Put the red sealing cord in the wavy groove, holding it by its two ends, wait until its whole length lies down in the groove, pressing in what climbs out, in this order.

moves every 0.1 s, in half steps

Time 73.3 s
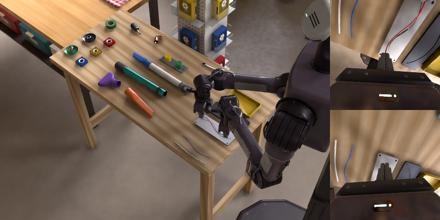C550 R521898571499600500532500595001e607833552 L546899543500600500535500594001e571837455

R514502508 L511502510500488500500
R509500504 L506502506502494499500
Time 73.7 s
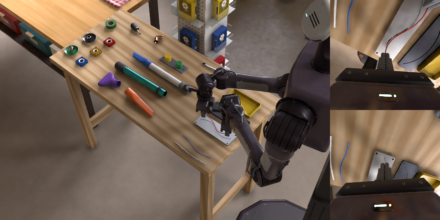C550 R523899572499600500530500595001e609834552 L547899544500600500530500595001e571837457

hold
L501498497
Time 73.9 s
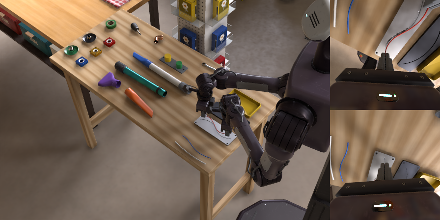C550 R523899572499600500531500595001e609834552 L547899544500600500529500596001e571837457

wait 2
R501498497
R500498496 L502500496
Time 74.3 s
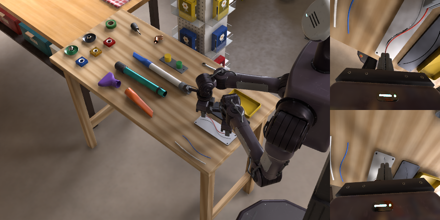C550 R523899572499600500531500595001e609834552 L547899544500600500529500596001e571837457

hold
L501498497
hold
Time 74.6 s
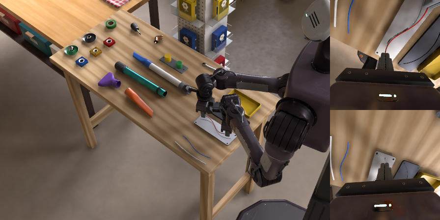C550 R523899572499600500531500595001e609834552 L547899544500600500529500596001e571837457

hold
R502502499 L501504497
R500508500500502500500 L501508497500498500500
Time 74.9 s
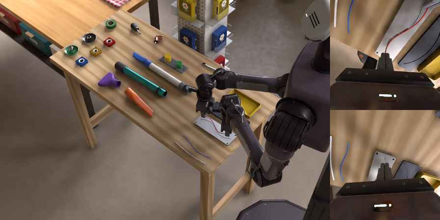C550 R523899572499600500531500595001e609834552 L547899544500600500529500596001e571837457

R500510500 L499510498
R501512497 L500512500500498500500
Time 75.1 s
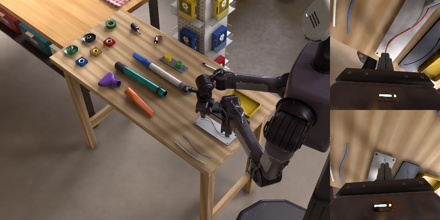C550 R523901572500600500531500595001e608833553 L547901544500600500528500596001e571837457

R499512498500498500500 L503512498501496502500
R497512499500496500500 L505512497501494502500
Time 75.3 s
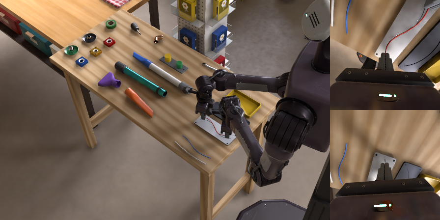C550 R522902572500600500531500595001e608833553 L547902544500600500527500596001e570837457

R497510499500496500500 L505512497
R499510498500496500500 L506510498500496500500
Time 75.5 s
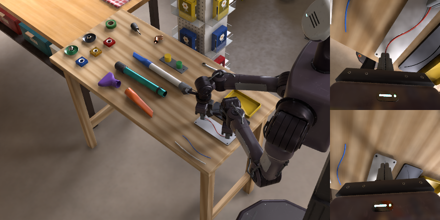C550 R522904572500600500529500596001e607833554 L548904544500600500525500597001e570837456

R500508500 L504508500
R500506500501498502500 L503508498
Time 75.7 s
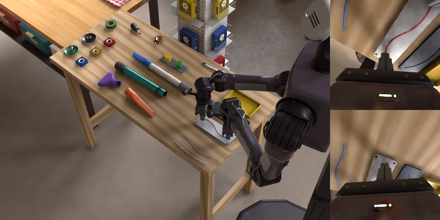C550 R522905572500600500528500596001e607833555 L548905544500600500524500597001e570837457

R502506499 L503506498
R502506499 L503506498
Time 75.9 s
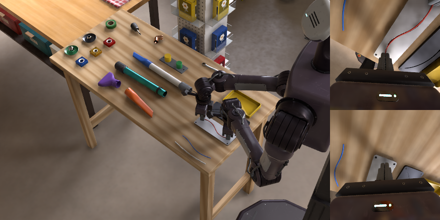C550 R522906572499600500528500596001e607833555 L549906544500600500524500597001e570837457

R502504499 L502504499
L500502500500498500500
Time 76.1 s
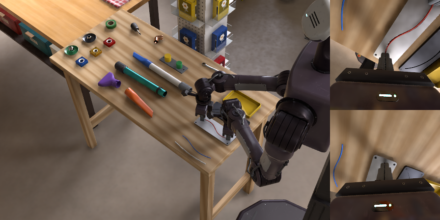C550 R522906573499600500528500596001e607832555 L549906544500600500524500597001e570837457

R501500497
L501500497
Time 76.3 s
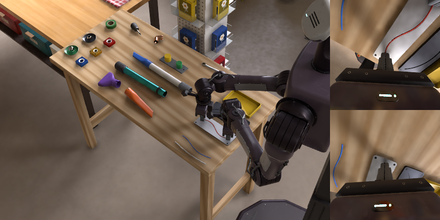C550 R522907572499600500528500596001e607832555 L549907544500600500523500597001e570837457

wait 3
R502498499500500500511 L501500497500500500511
hold
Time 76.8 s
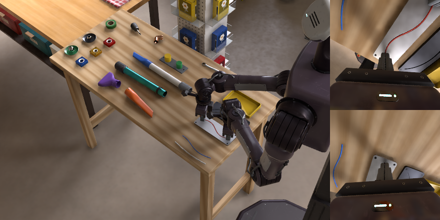C550 R522907573499600500528500596001e607832555 L549907544500600500523500597001e570837457

hold
hold
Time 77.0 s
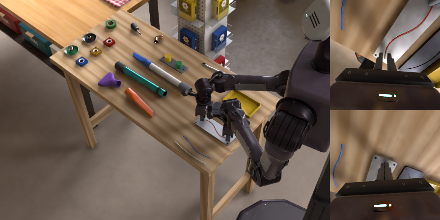C550 R522907572499600500528500596007e607832555 L549907544500600500523500597012e570837457

hold
hold
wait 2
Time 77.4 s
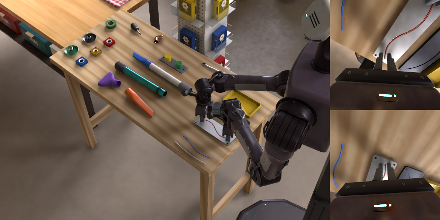C550 R522907572499600500528500596012e607832555 L549907544500600500523500597012e570837457

R501490497 L502492499
R504484500 L499486498
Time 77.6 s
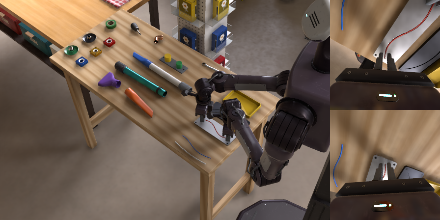C550 R522906572499600500528500596012e607832555 L549906544500600500523500597012e570837457

R519488500500496500500 L485486495500502500500
R536496501e522506500 L473494491
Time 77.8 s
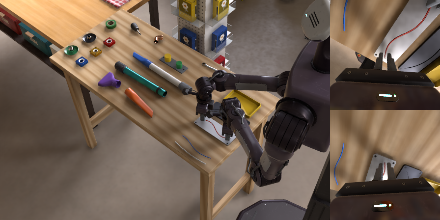C550 R523905573499600500527500596012e609833554 L547905544500600500524500597012e570837457

R534500502500496500500 L475500494500502500500
R523504502 L483504496
